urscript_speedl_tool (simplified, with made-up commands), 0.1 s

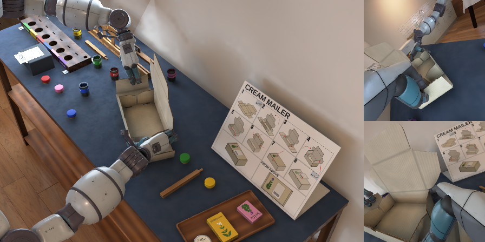R -125 1289 1182, -27 61 75, 94 0 34, 119, tips 21 -30 142, 30 142 145, 7 138 151. L -208 1236 1470, 16 99 -5, -29 10 95, 0, tips 22 -49 152, 30 -66 154, 6 -67 154. Base. Camera 1324, 0 71 70, 100 0 0

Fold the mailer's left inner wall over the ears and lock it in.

right: speedl(in_tool([0.000, 0.000, 0.000, 0.00, 0.00, 0.00]), a=5)
right: rq_move(0)
right: set_thumb([0.006, -0.012, -0.006])
right: set_index([0.000, 0.000, 0.000])
right: set_middle([0.000, 0.000, 0.000])
left: speedl(in_tool([-0.017, -0.111, -0.068, -0.83, 0.00, 0.15]), a=5)
left: rq_move(255)
left: set_thumb([0.000, 0.000, 0.000])
left: set_index([0.000, 0.000, 0.000])
left: set_middle([0.000, 0.000, 0.000])
set_base([0.000, 0.000, 0.00])
